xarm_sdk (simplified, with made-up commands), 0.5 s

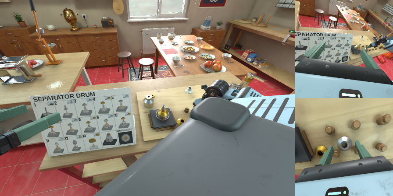R 272 -546 61, 16 -7 -98, -43 -90 -1, 68. L 415 55 376, 49 -79 -38, -82 -57 12, 110. Base. Head -38 44. Camera 127 -51 584, 57 -44 -69, -62 -79 0
right.set_servo_cartesian([272.0, -546.5, 61.1, -179.7, -10.0, -25.4])
right.set_gripper_position(524)
left.set_servo_cartesian([415.1, 54.7, 376.2, 162.4, -66.5, -39.0])
left.set_gripper_position(850)
base.move(0.0, 0.0, 0.0)
head.move(-38.1, 43.9)

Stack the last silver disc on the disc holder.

right.set_servo_cartesian([273.9, -547.9, 26.3, -179.7, -10.1, -25.9])
left.set_servo_cartesian([415.2, 54.6, 376.2, 162.4, -66.5, -39.0])
base.move(0.1, 0.0, 0.0)
